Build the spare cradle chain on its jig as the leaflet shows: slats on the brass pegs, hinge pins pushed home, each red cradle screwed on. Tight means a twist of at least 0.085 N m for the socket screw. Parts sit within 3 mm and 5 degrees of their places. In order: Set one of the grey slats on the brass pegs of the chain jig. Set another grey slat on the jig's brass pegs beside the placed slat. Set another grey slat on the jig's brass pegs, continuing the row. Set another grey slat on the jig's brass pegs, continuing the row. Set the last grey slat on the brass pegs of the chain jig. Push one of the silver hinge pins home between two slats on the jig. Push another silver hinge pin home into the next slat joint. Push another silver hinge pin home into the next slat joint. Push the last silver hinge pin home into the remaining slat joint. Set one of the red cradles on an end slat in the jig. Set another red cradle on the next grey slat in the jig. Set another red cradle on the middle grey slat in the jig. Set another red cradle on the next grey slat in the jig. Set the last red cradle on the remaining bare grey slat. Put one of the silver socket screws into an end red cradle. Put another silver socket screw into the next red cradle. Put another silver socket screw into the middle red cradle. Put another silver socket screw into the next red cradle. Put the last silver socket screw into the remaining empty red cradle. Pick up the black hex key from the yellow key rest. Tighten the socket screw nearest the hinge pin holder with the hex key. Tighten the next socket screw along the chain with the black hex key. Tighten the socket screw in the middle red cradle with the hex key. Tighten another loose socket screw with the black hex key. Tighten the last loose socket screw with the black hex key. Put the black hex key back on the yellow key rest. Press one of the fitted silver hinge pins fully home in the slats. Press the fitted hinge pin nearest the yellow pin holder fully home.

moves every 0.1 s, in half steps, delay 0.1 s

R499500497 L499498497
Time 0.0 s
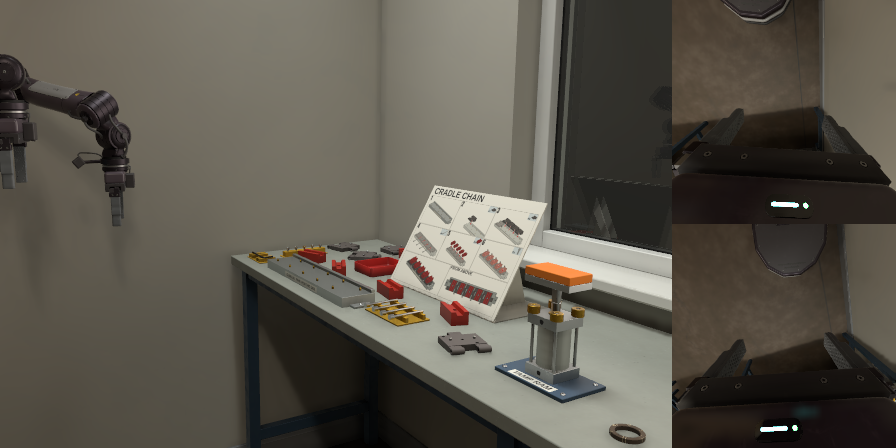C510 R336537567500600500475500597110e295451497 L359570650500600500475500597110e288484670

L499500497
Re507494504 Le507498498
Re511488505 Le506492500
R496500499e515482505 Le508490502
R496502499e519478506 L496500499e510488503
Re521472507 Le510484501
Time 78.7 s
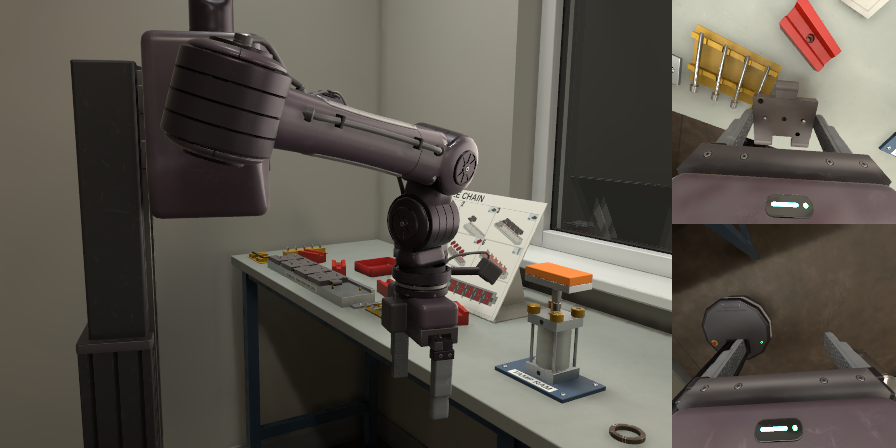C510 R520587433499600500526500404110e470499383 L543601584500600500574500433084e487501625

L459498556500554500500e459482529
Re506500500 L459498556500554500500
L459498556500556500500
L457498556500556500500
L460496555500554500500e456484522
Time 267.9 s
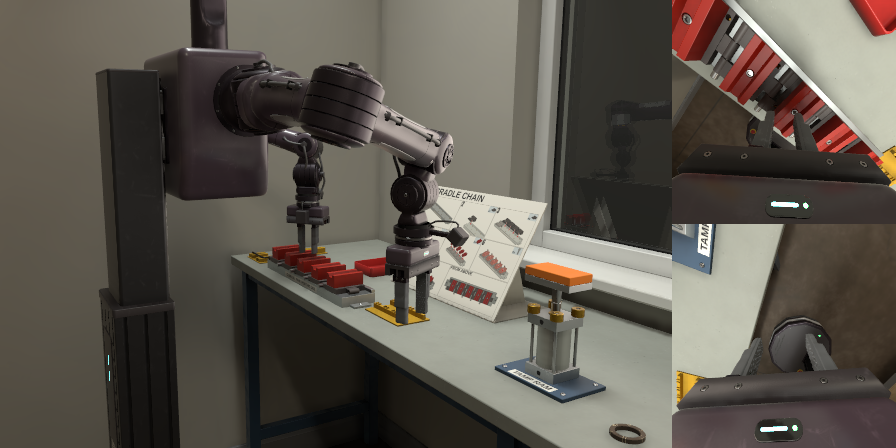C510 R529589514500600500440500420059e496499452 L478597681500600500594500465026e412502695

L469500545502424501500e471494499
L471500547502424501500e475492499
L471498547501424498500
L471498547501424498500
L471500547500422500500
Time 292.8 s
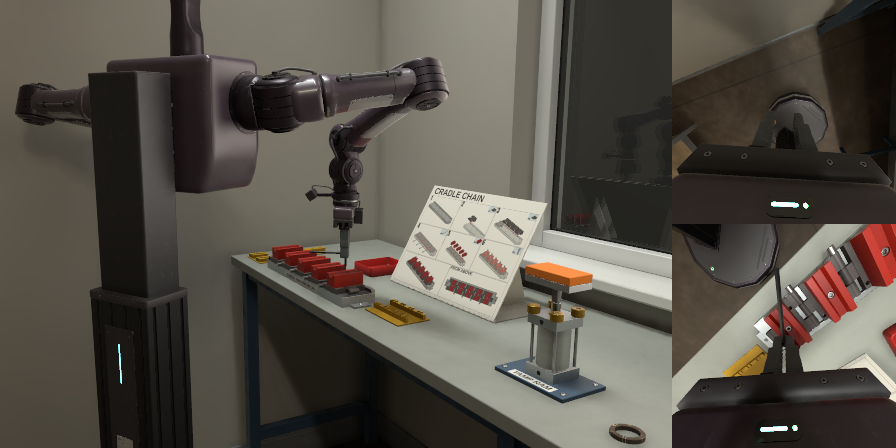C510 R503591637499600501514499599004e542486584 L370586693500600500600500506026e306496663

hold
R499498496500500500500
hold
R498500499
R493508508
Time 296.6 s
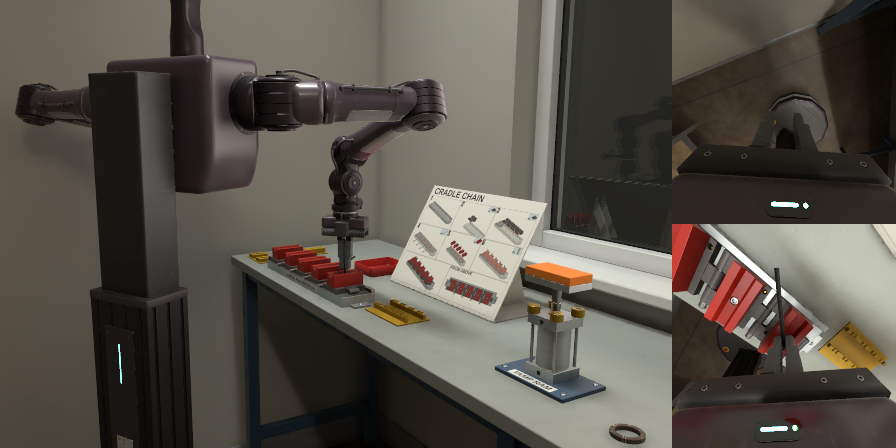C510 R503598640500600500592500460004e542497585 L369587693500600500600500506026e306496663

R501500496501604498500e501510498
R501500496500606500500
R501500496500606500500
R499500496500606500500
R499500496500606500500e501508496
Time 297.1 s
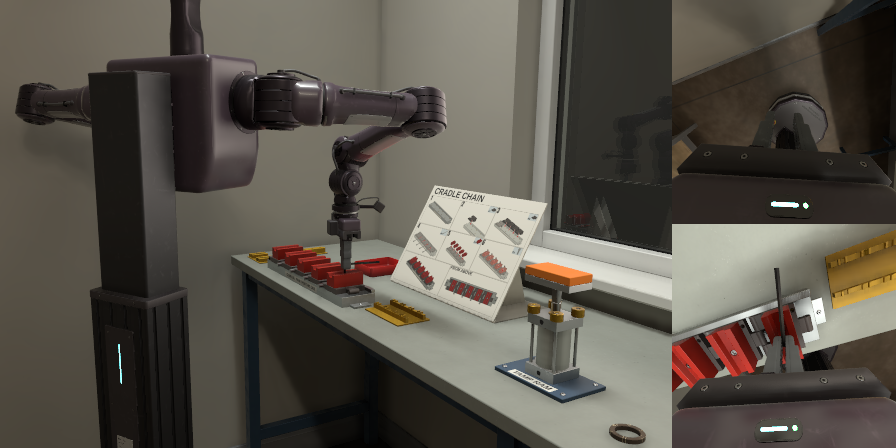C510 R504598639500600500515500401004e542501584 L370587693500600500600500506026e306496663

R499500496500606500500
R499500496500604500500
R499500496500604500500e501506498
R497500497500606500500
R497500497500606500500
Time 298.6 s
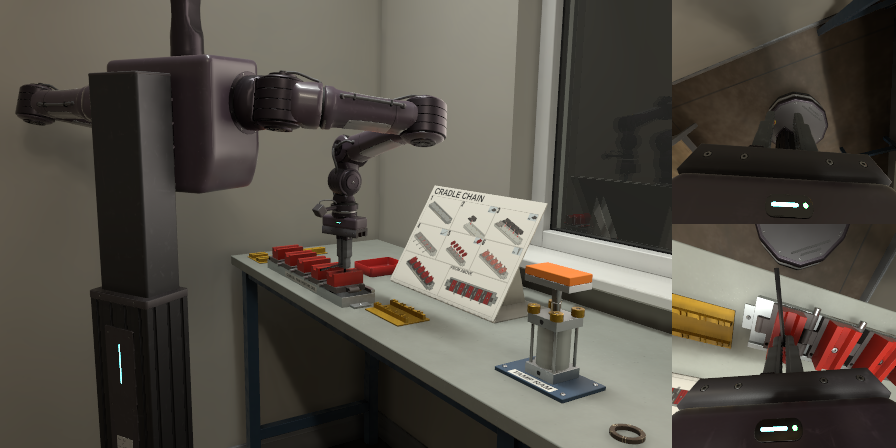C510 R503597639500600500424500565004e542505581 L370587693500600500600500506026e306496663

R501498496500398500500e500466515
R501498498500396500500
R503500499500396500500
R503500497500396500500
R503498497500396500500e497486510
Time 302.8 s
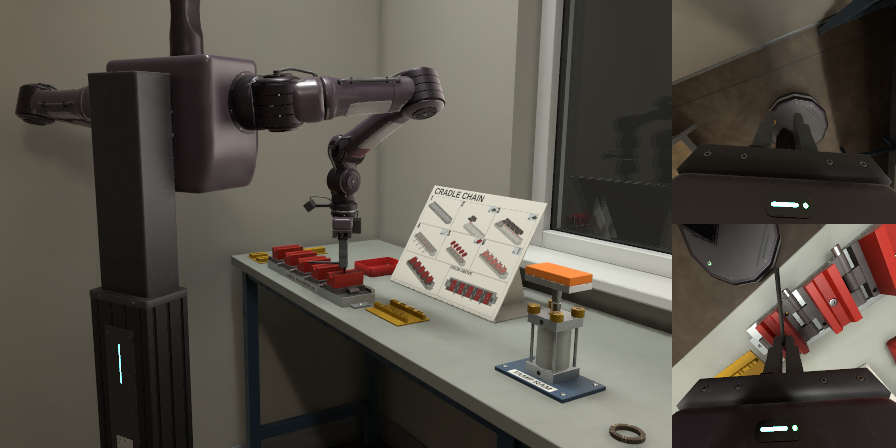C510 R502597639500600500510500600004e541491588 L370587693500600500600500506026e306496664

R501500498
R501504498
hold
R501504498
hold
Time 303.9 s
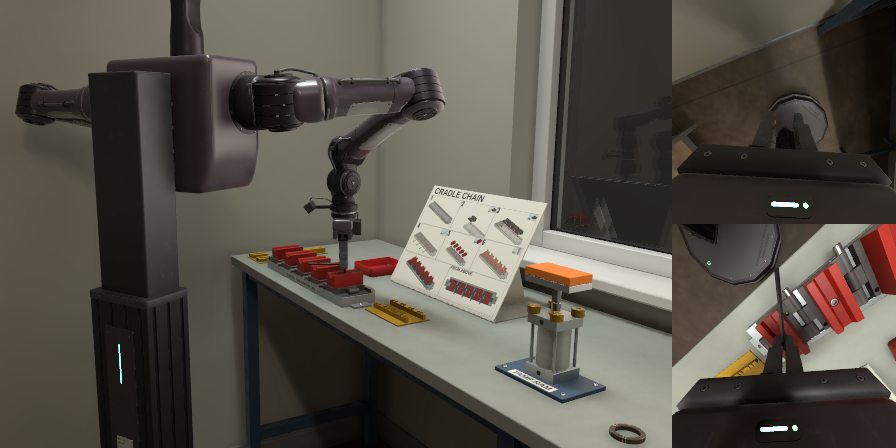C510 R502598639500600500510500600004e541492589 L370587693500600500600500506026e306496663

hold
R501500498502544501500
R500500500502588501500
R500498500500602500500
R500500500500604500500
R502500501502604501500
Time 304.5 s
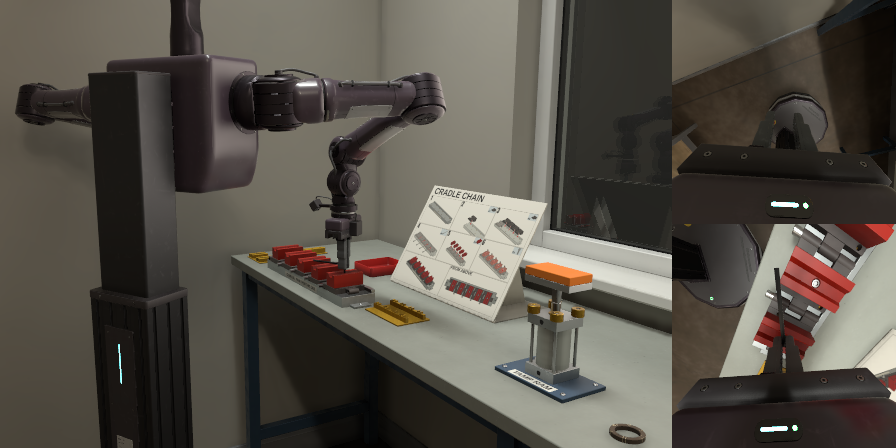C510 R503598640500600500558500581004e542494588 L370587692500600500600500506026e306496663

R503500499502604501500e502508494
R503500499500604500500
R503498499500604500500
R503498499500606500500
R501500496500606500500
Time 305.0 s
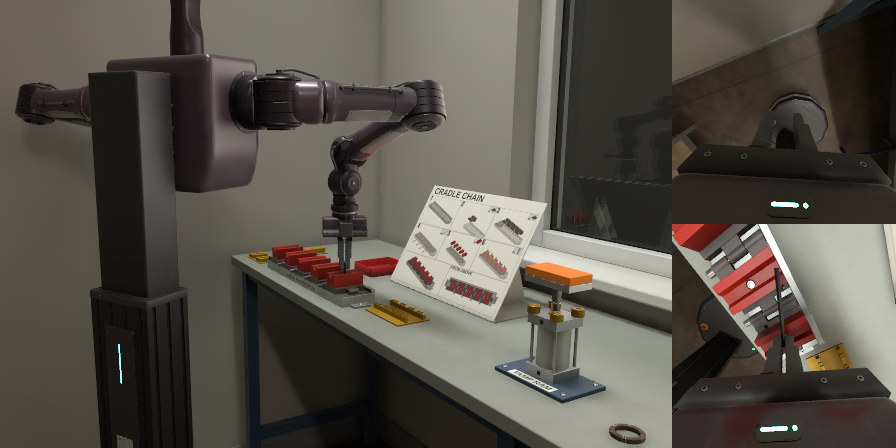C510 R503598640500600500600500496004e542498586 L370587693500600500600500506026e306496663

R501500496501604498500e501510498
R501500496501604498500
R501500496500604500500
R501500496500604500500
R499500496500604500500e501508496
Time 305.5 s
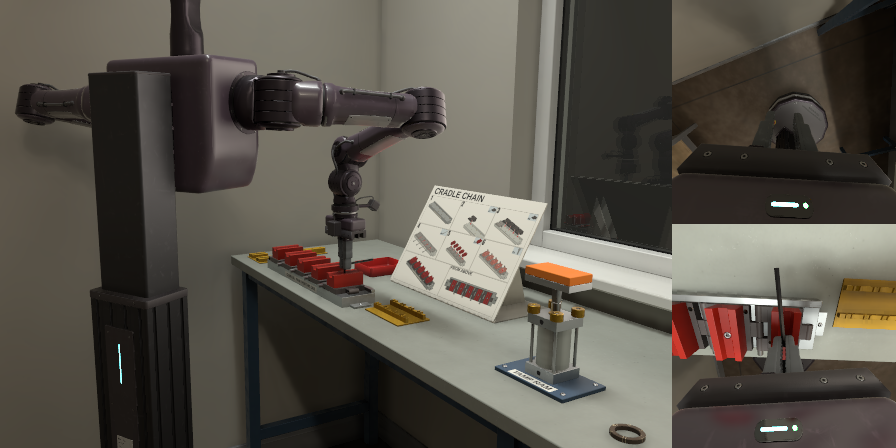C510 R504598640500600500550500414004e542502584 L369587693500600500600500506026e306496663

R499500496502604501500
R499500496500604500500
R499500496500604500500
R497500495500604500500e500504500
R497500497500604500500e500494506
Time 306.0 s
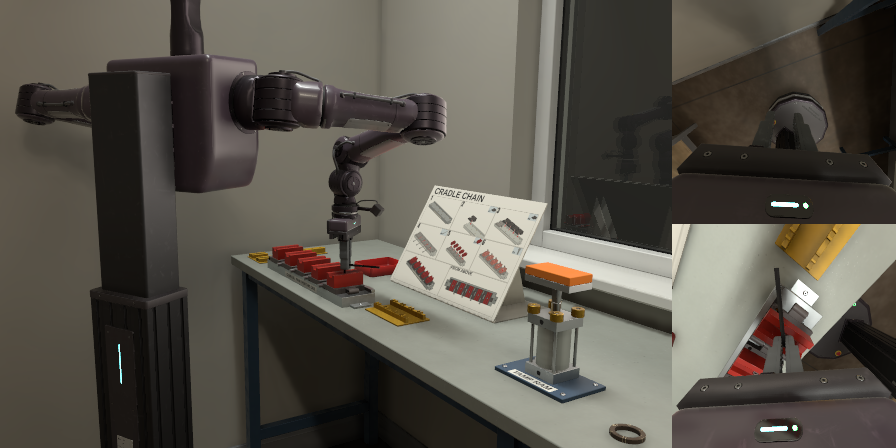C510 R504598639500600500455500411004e542505582 L370587693500600500600500506026e306496663

R497500497500604500500e500494506
R497500497500604500500
R497500497501604503500e499506497
R496498499501606503500
R496498499500606500500
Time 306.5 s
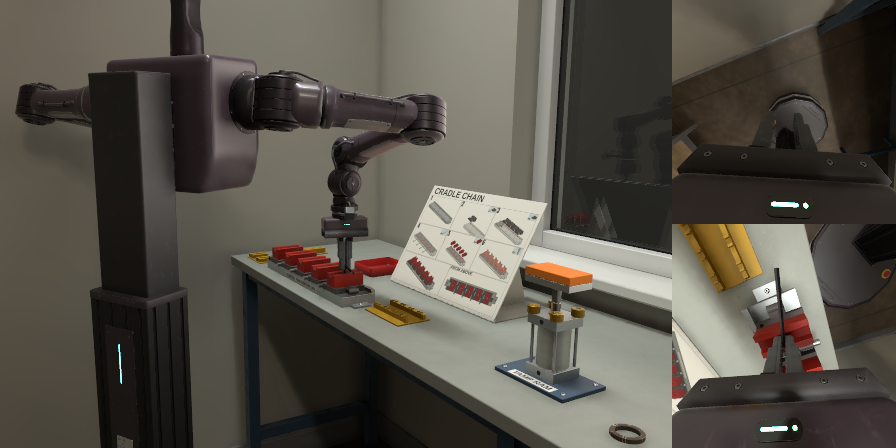C510 R503598639500600500401500489004e542505582 L370586693500600500600500506026e306496663

R496500499500600500500
R498500499502576501500
R498498499502550501500e499498502
R499492497499526502500
R499486497499502502500e500484506
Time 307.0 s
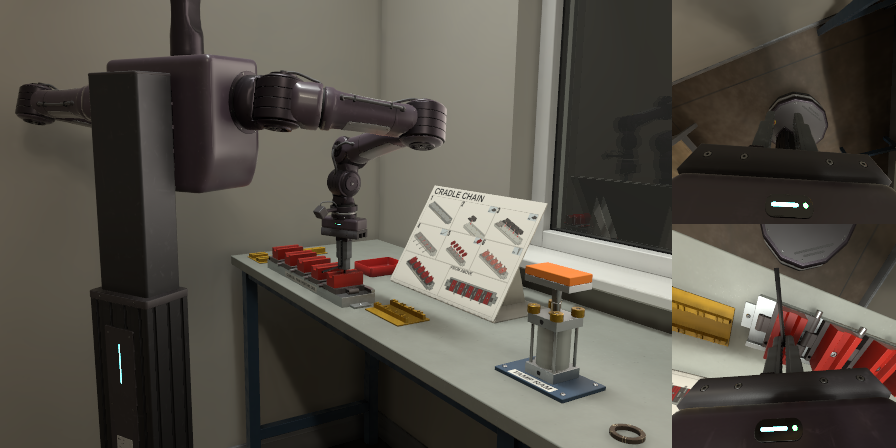C510 R503599639500600500423500563004e542507582 L370586692500600500600500506026e306496663

R501488498500458500500e501476509
R503494497502416501500e500478506
R503498497500398500500
R503500497500396500500
R503500499500396500500
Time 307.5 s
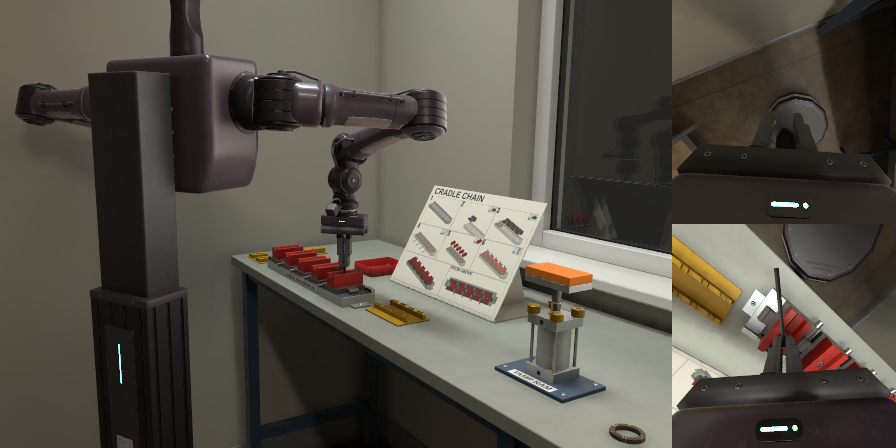C510 R503597639500600500402500520004e542502583 L369587692500600500600500506026e306496663

R503500499500396500500e500486508
R501498498500396500500
R501498498500396500500
R501500498500396500500
R503500499502394501500e498486506
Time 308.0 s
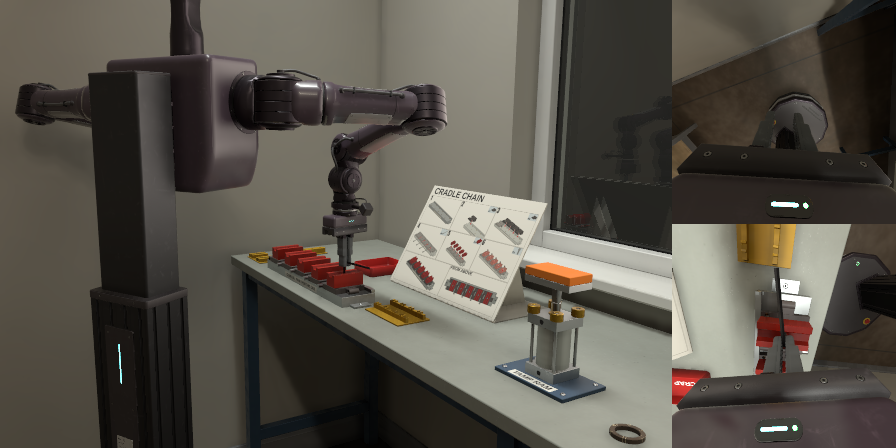C510 R503597639500600499430500429004e542499584 L370587693500600500600500506026e306496663

R503498499502394501500
R500498500500396500500
R500500500500396500500
R500500500500396500500
R500498500500396500500
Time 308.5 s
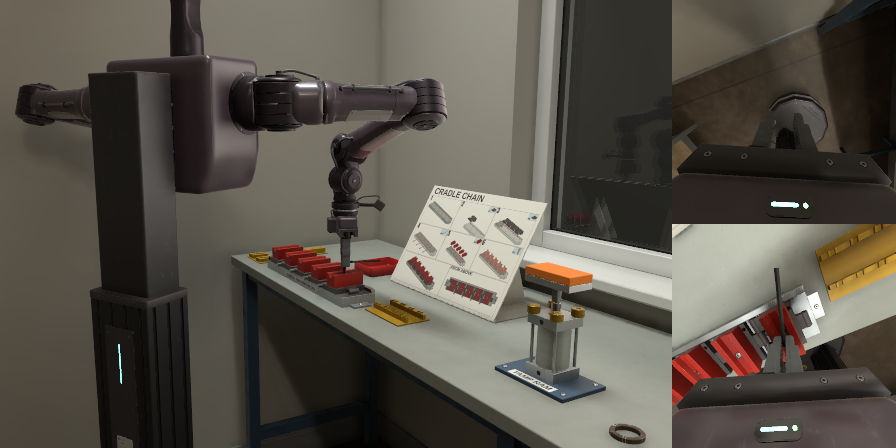C510 R504597639500600500522500403004e542497585 L369586693500600500600500506026e306496663

R498498499500396500500
R498498499502396501500
R498500499502396501500e497486510
R499500497500396500500
R498498499500396500500
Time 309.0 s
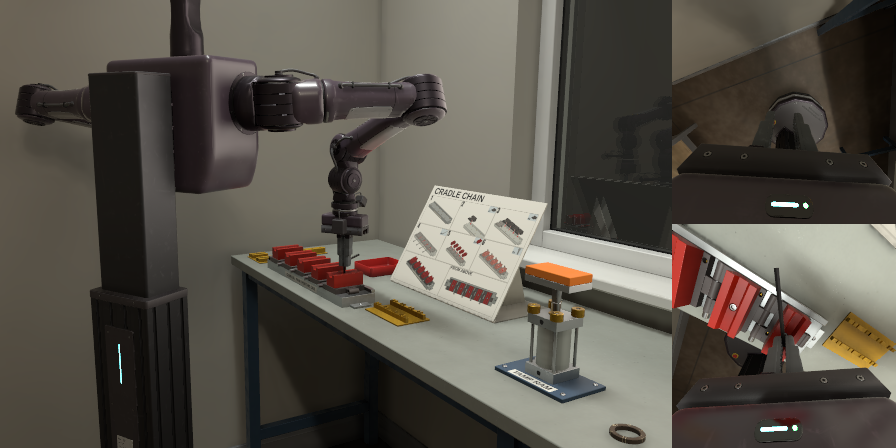C510 R503597640500600500594500466004e542494587 L370586693500600500600500506026e306496663

R499500497500396500500
R499500497500396500500e496480511
R497498495500396500500
R499498496500396500500e499500502
R499500496500396500500
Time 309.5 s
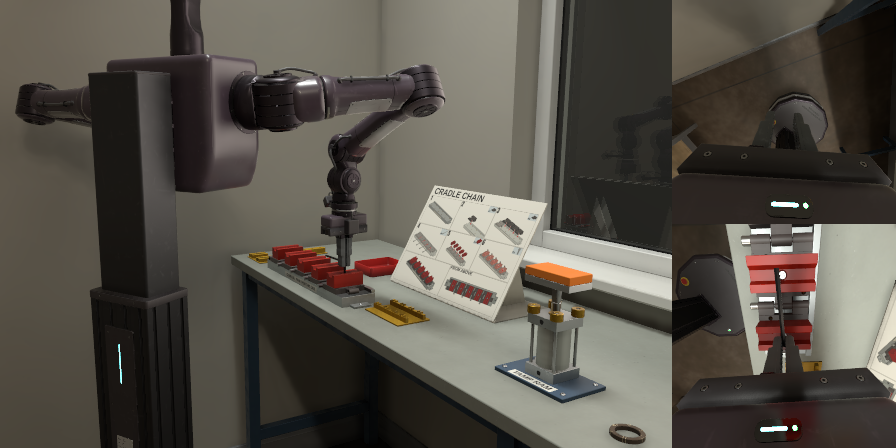C510 R503597640500600500580500560004e541489589 L370587693500600500600500506026e306496663

R499500496500400500500
R499498497500422500500
R499500496499448502500
R501500498499474502500
R501498498500492500500
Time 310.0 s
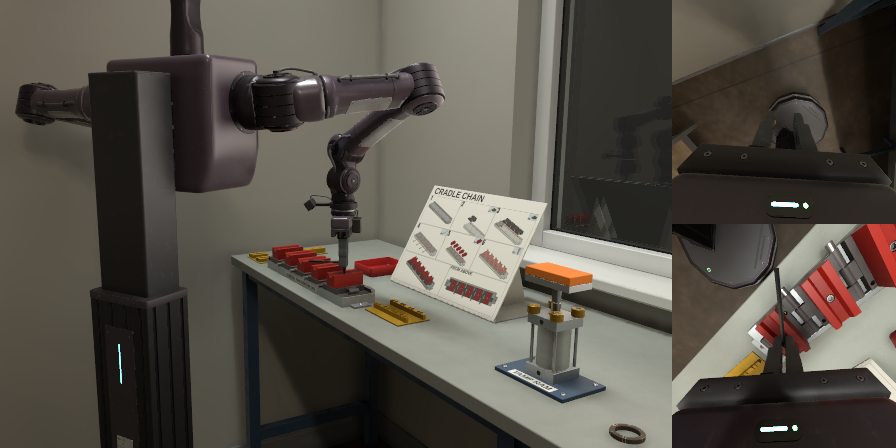C510 R502597639500600500513500599004e541489589 L369587693500600500600500506026e306496663

hold
hold
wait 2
R501502496
R503504497
R503504497
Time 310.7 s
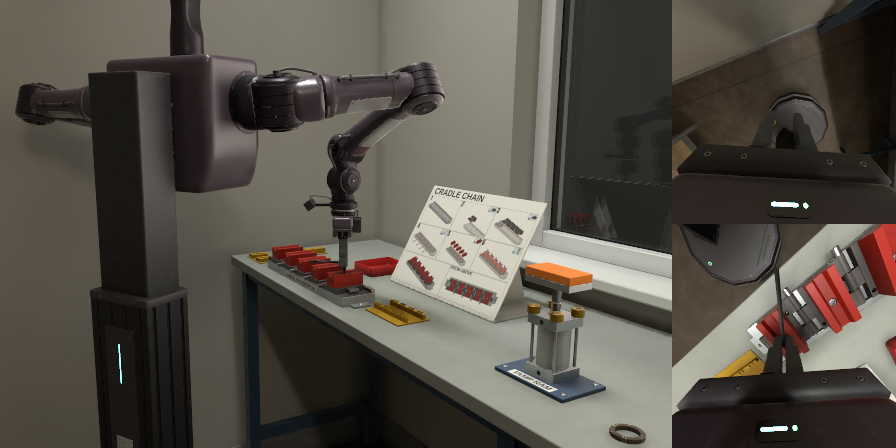C510 R502597639500600500509500600004e541489589 L369587693500600500600500506026e306496663

R501504498
R501506498
R501506498
R501504498
hold
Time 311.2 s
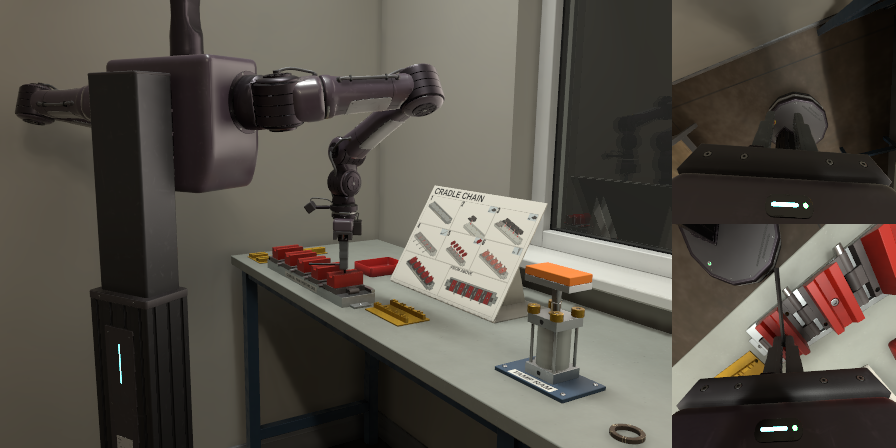C510 R503599639500600500510500600004e541489590 L369587693500600500600500506026e306496663

hold
R501500498502544501500
R501500498502588501500
R503500499500604500500
R503500499500604500500
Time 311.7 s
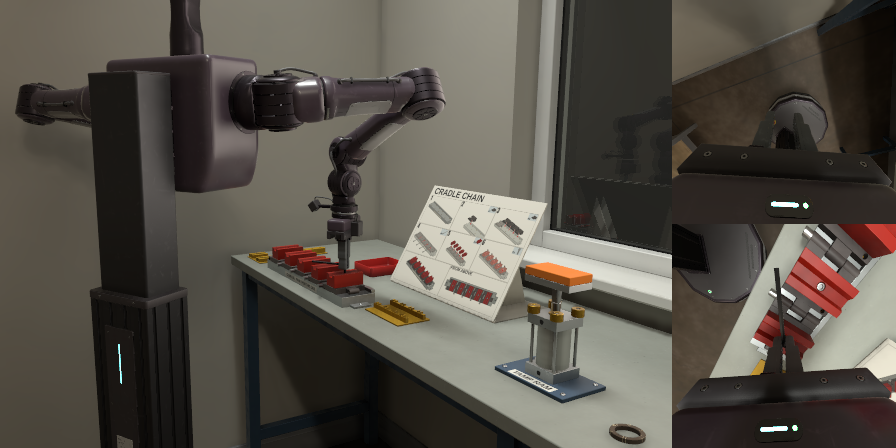C510 R503599640500600500550500587004e541491588 L370587693500600500600500506026e306496663

R503500499500604500500e500512500
R503500499501604498500
R503500499501604498500
R503500499500604500500
R503500499500604500500
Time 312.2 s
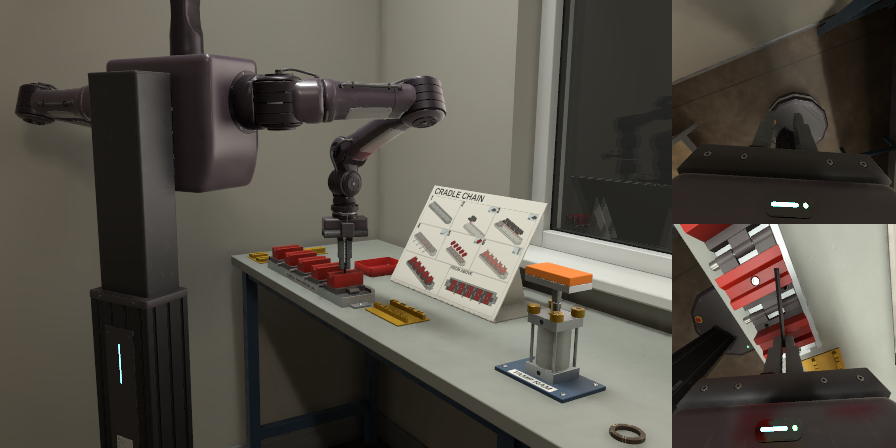C510 R503599640500600500600500505004e542496587 L369587693500600500600500506026e306496663

R501500496500604500500e501508498
R501500496502604501500
R501500496501604498500
R501500496500604500500
R501500496500604500500
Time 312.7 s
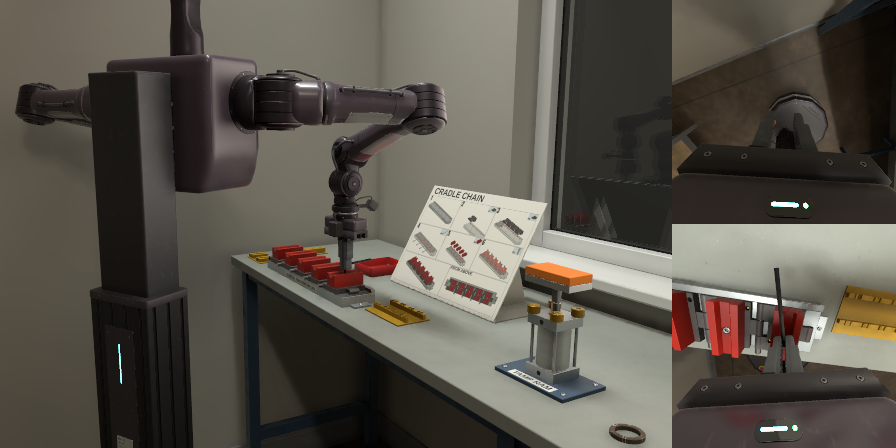C510 R504599640500600500559500419004e542499585 L369587693500600500600500506026e306496663

R501500496500604500500e501506498
R499500496500604500500
R499500496500604500500
R499500496500604500500
R499500496500606500500
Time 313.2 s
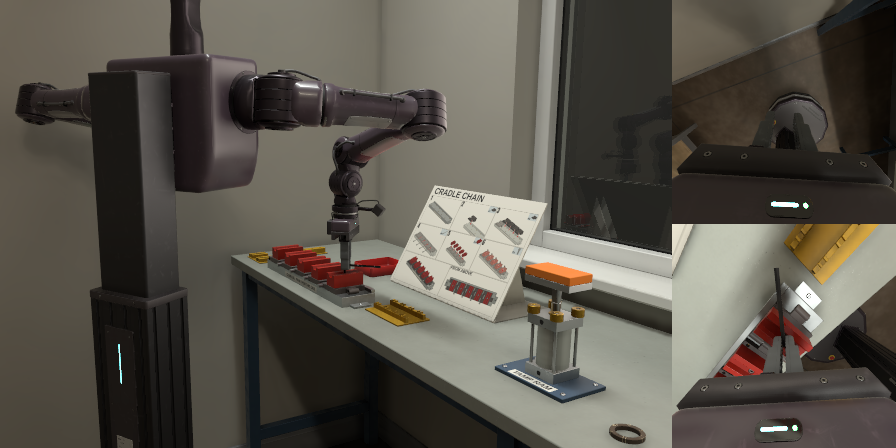C510 R504599639500600500474500404004e542502583 L370587693500600500600500506026e306496663

R499500496500606500500e501506498
R499500497500604500500
R499500497500604500500
R497500497500604500500e501498503
R499500497500604500500e500492506
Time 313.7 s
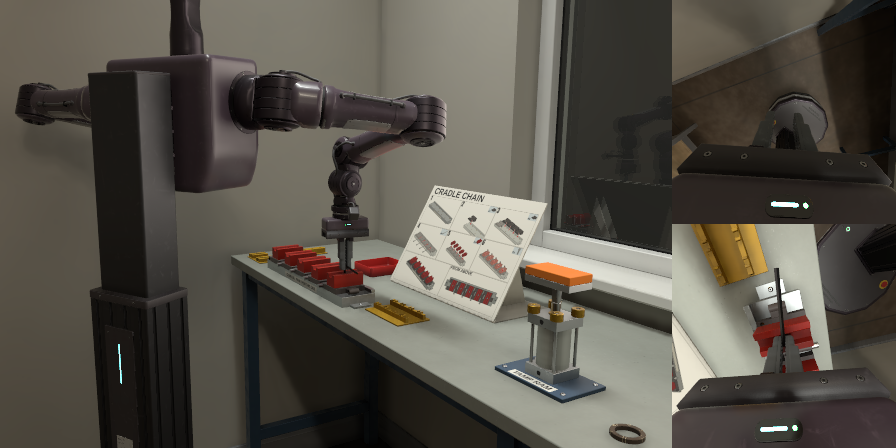C510 R503599639500600500402500480004e542505582 L369587693500600500600500506026e306496663

R499500497500604500500
R498500499500600500500e500506500
R498500499502578501500
R499498497502552501500
R499492497500526500500
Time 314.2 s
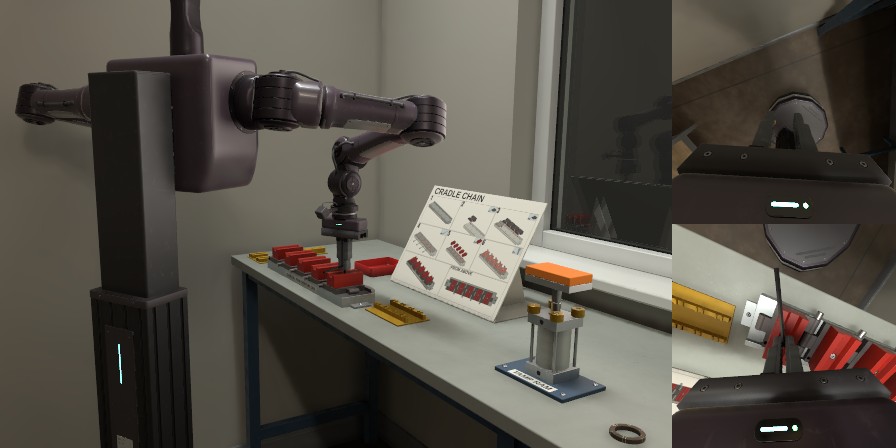C510 R503599639500600500418500557004e542505582 L369587693500600500600500506026e306496663

R501486498500500500500
R501488498500456500500
R501494496500416500500
R501498496500398500500e500488506
R503500499500396500500
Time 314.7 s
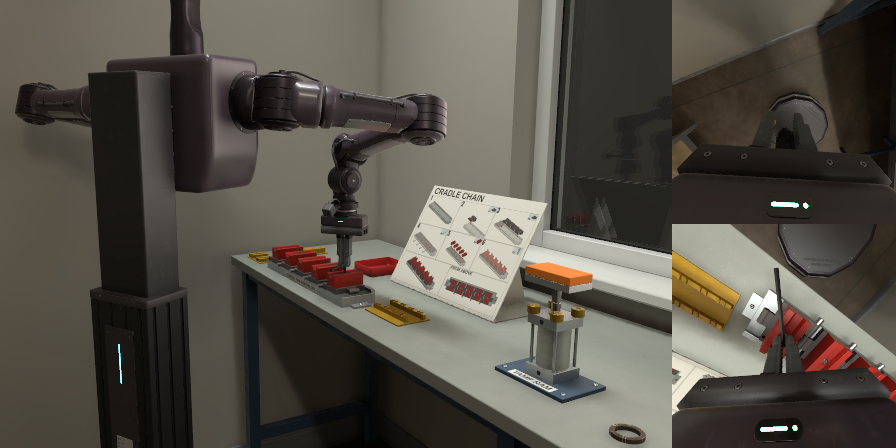C510 R503597639500600500404500529004e542505582 L369587693500600500600500506026e306496663

R503500499500396500500
R501500498500396500500e500486508
R501500496500396500500
R503498499500396500500
R502498501500396500500
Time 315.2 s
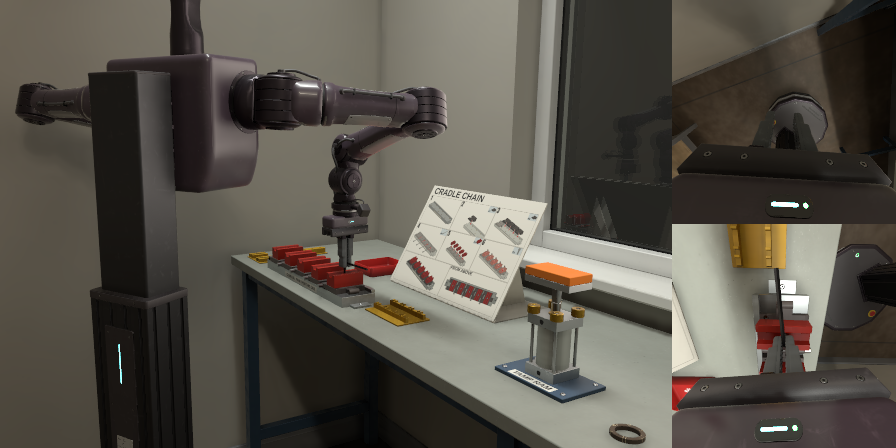C510 R503597639500600500424500436004e542501583 L370587693500600500600500506026e306496663

R502498501500396500500e500488508
R501500498500396500500
R500500500500396500500
R500500500500396500500e500488508
R500498500500396500500
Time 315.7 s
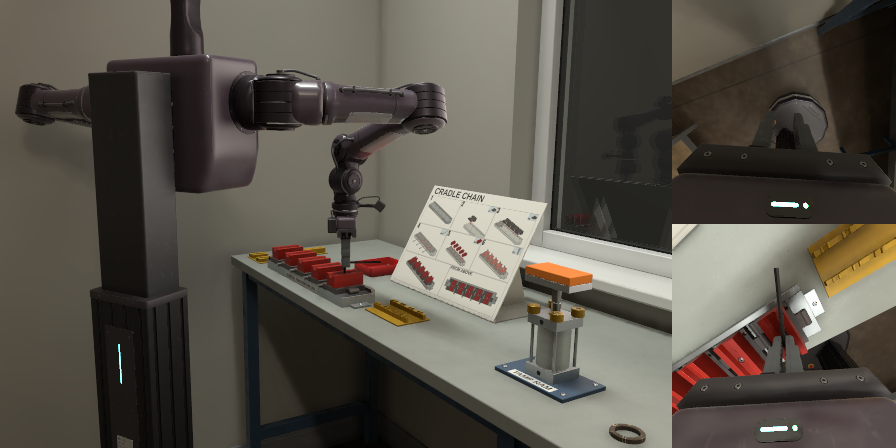C510 R504597639500600500512500401004e542499584 L369587693500600500600500506026e306496663

R498498499500394500500
R498500499500394500500
R498500499502396501500
R499498497500396500500
R499498497500396500500
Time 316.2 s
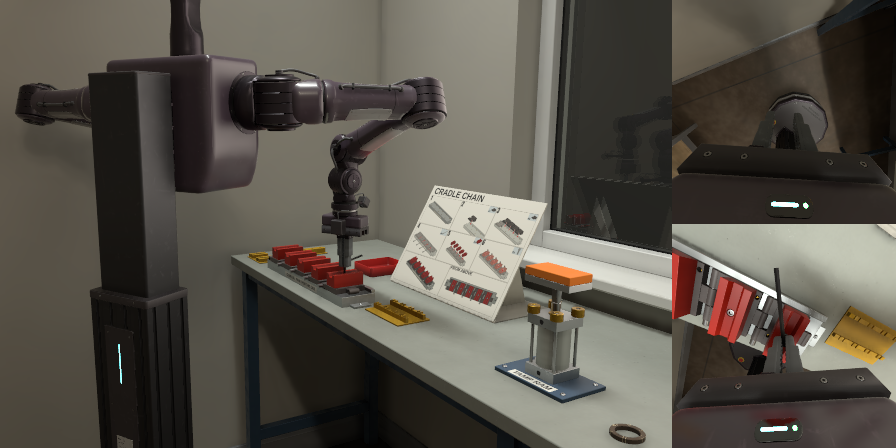C510 R503597640500600500590500457004e542496586 L369587693500600500600500506026e306496663

R498500499499396502500e496486511
R499500497500396500500 Le503500505
R499498497500396500500
R499498497500396500500
R499500496500396500500
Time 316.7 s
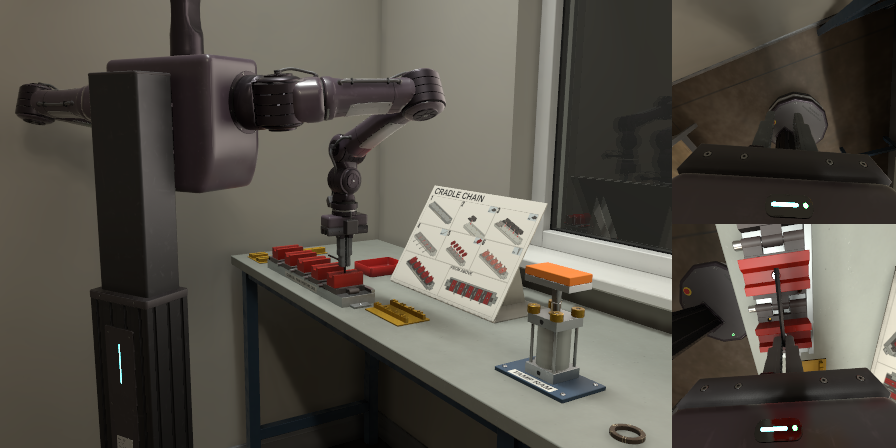C510 R503597640500600500585500552004e541492588 L369587693500600500600500506026e306496663

R499500496500396500500
R499500496499400502500
R499498496499422502500
R501498498502450501500
R501498498502474501500
